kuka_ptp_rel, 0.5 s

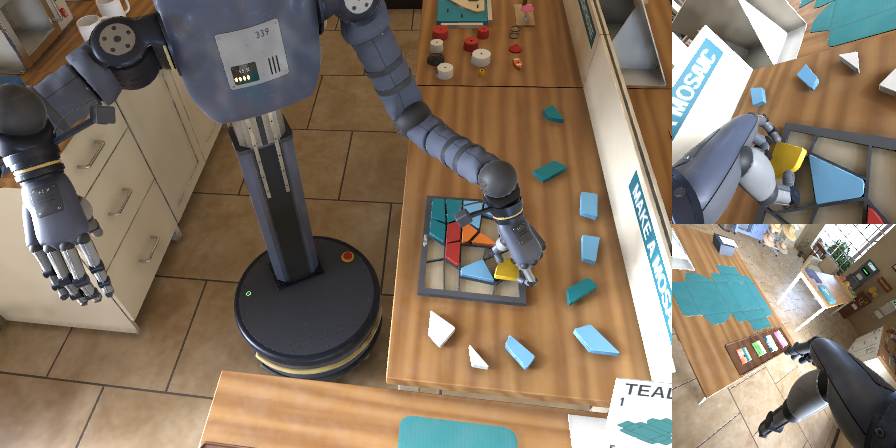R joints 59 68 -27 120 -110 97 -142, 481 -337 405, 0 0 -100, 100 0 0, 96, tips 15 -12 123, 21 106 124, 4 106 125, -13 107 122, -28 104 102. L joints 12 18 5 91 12 -73 9, 549 362 32, -8 -2 -100, -97 -22 8, 28, tips 16 -18 107, 16 -76 108, 7 -45 63, -10 -42 56, -22 -42 51. Torso joints 834. Base. Camera 1034 -128 978, -62 16 -76, 36 93 -9

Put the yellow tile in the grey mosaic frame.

R: PTP_REL {A1 -0.02, A2 -0.05, A3 -0.05, A4 -0.14, A5 -0.06, A6 -0.05, A7 -0.10}
L: PTP_REL {A1 3.51, A2 -1.22, A3 -1.73, A4 -5.05, A5 -1.29, A6 1.95, A7 0.10}
L: GRIP(12.3)
